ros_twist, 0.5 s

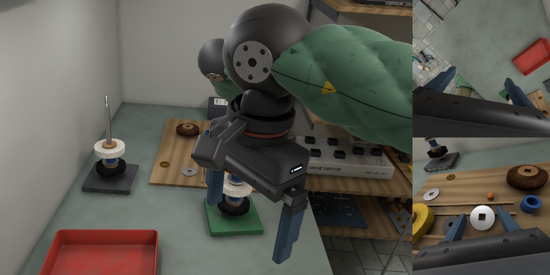R 223 -877 35, 73 -43 -54, -48 -88 4, 68. L 825 -125 475, 0 0 -100, 0 -100 0, 110. Base. Camera 1091 112 777, -56 -68 -48, -79 61 6

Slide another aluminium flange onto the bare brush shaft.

right_twist: {linear: {x: 0.000, y: 0.001, z: 0.000}, angular: {x: 0.00, y: 0.00, z: 0.00}}
right_gripper: {position: 0.045}
left_twist: {linear: {x: 0.000, y: 0.000, z: 0.000}, angular: {x: 0.00, y: 0.00, z: 0.00}}
left_gripper: {position: 0.110}
cmd_vel: {linear: {x: 0.000, y: 0.000}, angular: {z: 0.000}}
